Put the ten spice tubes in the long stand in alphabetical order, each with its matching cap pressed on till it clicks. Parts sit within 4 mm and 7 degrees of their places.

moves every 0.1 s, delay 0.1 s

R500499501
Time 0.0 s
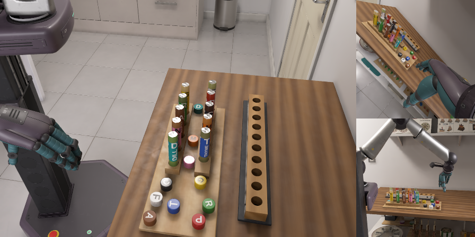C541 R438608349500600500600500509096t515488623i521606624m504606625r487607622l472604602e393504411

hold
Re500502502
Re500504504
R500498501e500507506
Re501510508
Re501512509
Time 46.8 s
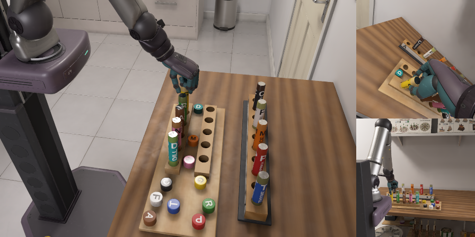C541 R506638445500600500599500488011t515527624i516562626m507544570r490541562l479540556e436509440

R499479500t501511498m500500497r500500497l500500498
R499469500
R503466498m500500497r500501497l500501498
R511469494
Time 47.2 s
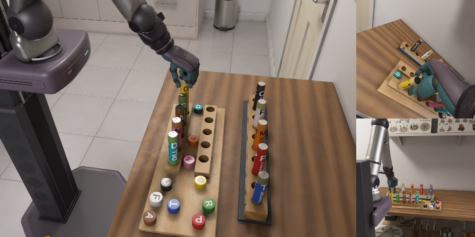C541 R506631445500600500599500488011t515527625i516562626m507544567r490541559l479540554e431506444

R523475487
R536479480500501501500m500501497r500501498l500501499
R546482475
R552485472500502500500e531513507
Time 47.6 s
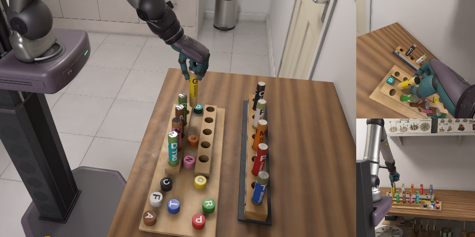C541 R515622441500600500599500487011t515527625i516562626m507545564r490542557l478541552e429504450

R553491469e535517500
R553498467e539521494
R551504466500501499500e541525488
R551509465e542528485
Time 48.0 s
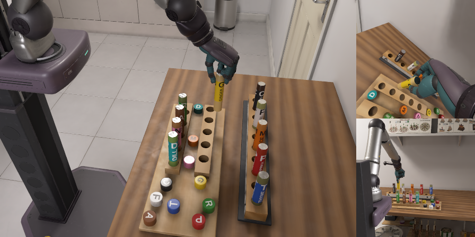C541 R533620431499600500599501486012t515527625i516562626m507545563r490542556l478541552e440509451

R550511465e541531484
R549512466500501500500e540534484
R544512470
R534511476
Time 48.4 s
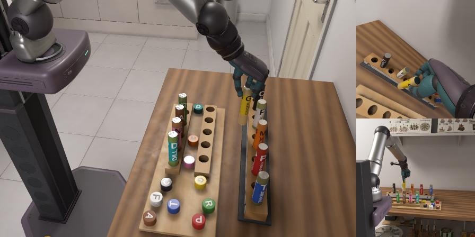C541 R550624419499600501599501485012t515527625i516562626m507545563r490542556l478541552e454519447

R522509484499501499500
Rt502511497r500501499l500501499
R503501497
R500499499500500499500
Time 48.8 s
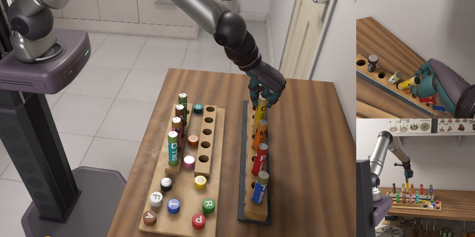C541 R558627414499600500599501484011t516527624i516562626m507545563r490543556l478542551e461527444

hold
hold
R500505499
R500511499
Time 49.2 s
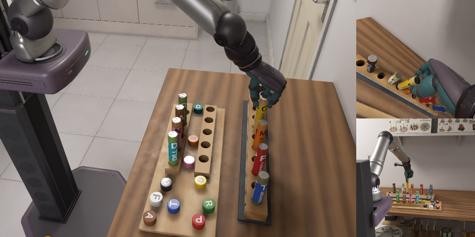C541 R558627414500600500599500484011t516527624i516562626m507545563r490543556l478542551e461527443

R500518498
R500521499
R499524499
R499525500
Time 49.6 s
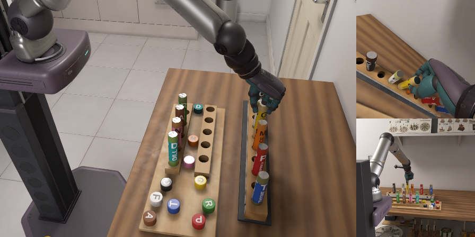C541 R559633413500600500599500484011t516527624i516562626m507545563r490543556l478542551e463530441

R498519500
hold
hold
hold
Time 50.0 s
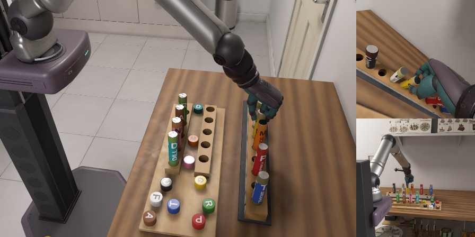C541 R559639413500600500599500484011t516527624i516562626m507545563r490543556l478542551e465533439

hold
R499499500t501508498i500492498
R499498500t500503499i500497499
R499496500t500499500i500501500
R499493500t500497500i501503500
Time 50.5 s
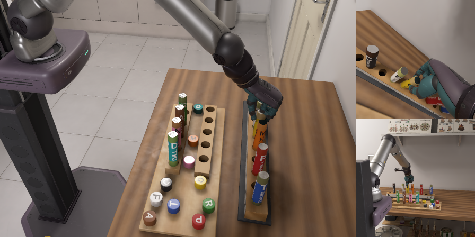C541 R558639413500600500599500484012t516527624i515562626m507545563r490543556l478542551e465533439

R499481500t500495500i500505500
R497469500t500487500i500515500m500499505r500498504l501498503
R487463504t499492500i499512500m500498507r500499504l501497505
R474466508t499496500m499499508r500498507l501498506
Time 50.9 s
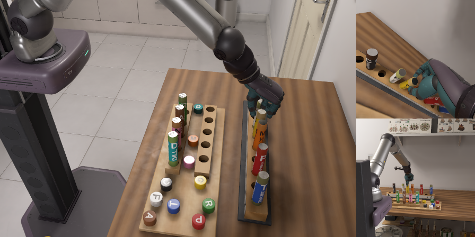C541 R558634414500600500599500484021t516521624i516569626m507545563r490542556l478542551e464530441

R457471514m499500506
R445474518m500500505r500500504l500500504
R437477520m500500503r500500502l500500502
R434480521r500500502l500500502
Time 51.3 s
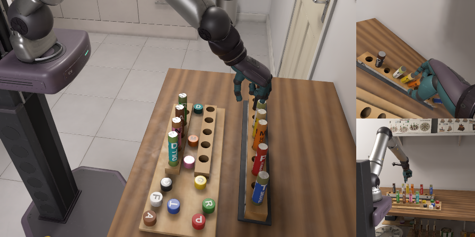C541 R547624417500600500599500484029t515516624i515577626m506544572r490541563l479540557e453519444

R432487522
R432495522r500500502
R432508522
R436517521
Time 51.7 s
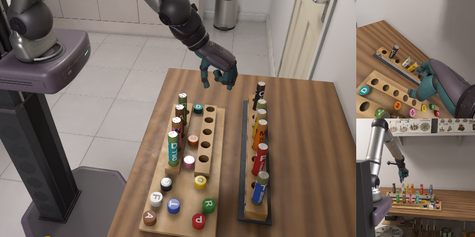C541 R525618424501600500599499484029t515517624i515577626m506543574r490541565l478540559e435507446

R447524516
R461524512
R477517506
R489509503
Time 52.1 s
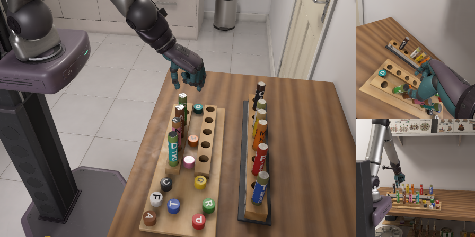C541 R506625430500600500599500484029t515517624i515577626m506543574r490541566l478540559e424504441

hold
hold
hold
R499513500t500505500i500494500
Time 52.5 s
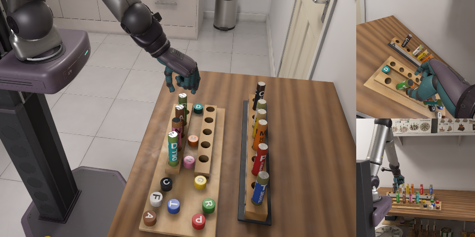C541 R504627431500600500599500484029t515517624i515577626m506543574r490541566l478540559e424505438

R499525500
R498531500t500505500i500494500e518518464
R499526500t500504500i500493500e515517468
R499515500t500504500i500494500
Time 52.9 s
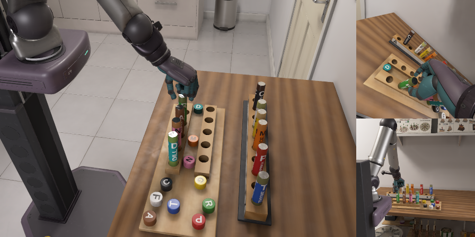C541 R504635431500600500599500484021t515521624i515571626m506543574r490541566l478540559e428508432

Rt500504500i500493500
Rt500504500i500493500
R499500500t500504500i500493500
R499500500t500505500i501493500
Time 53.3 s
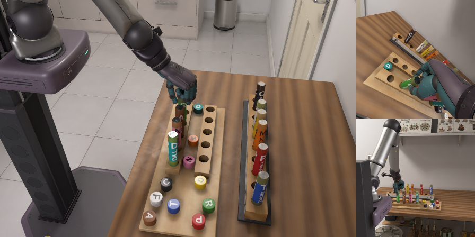C541 R504638431500600500599500484013t515526625i515563626m506543574r490541566l478540559e430511427

Rt500504499i501495498r500500499
Rt500508498i501491497m500500498r500500497l501500498
Rt501511497i502489496m500500497
Rr500500497l501500497
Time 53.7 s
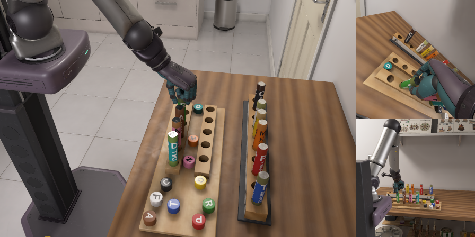C541 R504638431500600500599500484011t515526625i515561626m506544573r490541565l479540558e430511426

Rt501512497i502489496m500500497r500500497
R499496500m500500497l500500498
R499489500t501511498m500500497r500500497l500500498
R499479500
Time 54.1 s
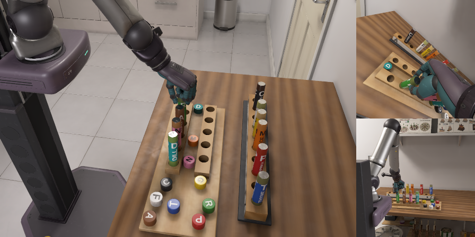C541 R504637431500600500599500484011t515527624i516561625m506544569r490540561l479540556e430511427

R499469500i501489497m500500497r500500497l500501498
R502467495
R508471488m500500497r500501497l500501498
R517479475
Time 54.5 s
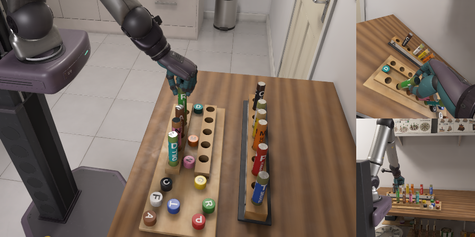C541 R504628431500600500599500484011t515527625i515561626m506544566r490540559l479541553e425506435

R527483462500501500500t501511497m500500497l500501498
R534486452m500501498r499501499
R537487447500501500500
R537488444500501500500
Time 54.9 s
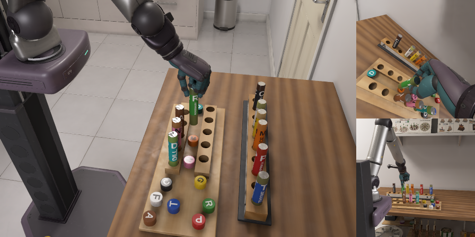C541 R514623418500600500599500484011t515527624i515561626m506544563r490542556l478542551e428506438

R536489443r500502499
R533490441
R529492439500501499500
R529495439
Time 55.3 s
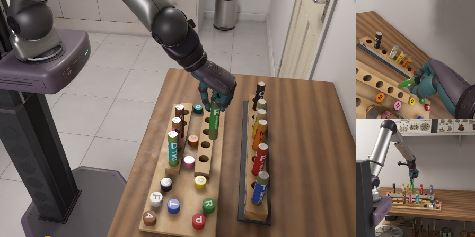C541 R526619399499600501599501483011t515527624i515561626m506545563r490543556l478542551e436511433

R532501441499502499500
R538508446
R543515452
R541519461500501500500
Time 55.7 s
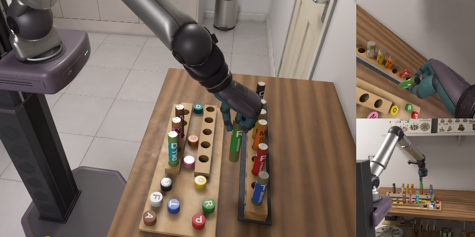C541 R538620380500600500598500481011t515527624i515561626m506545563r490543556l478542551e445521424

R535519471e533541485
R523515481e523530491
R512508491
hold
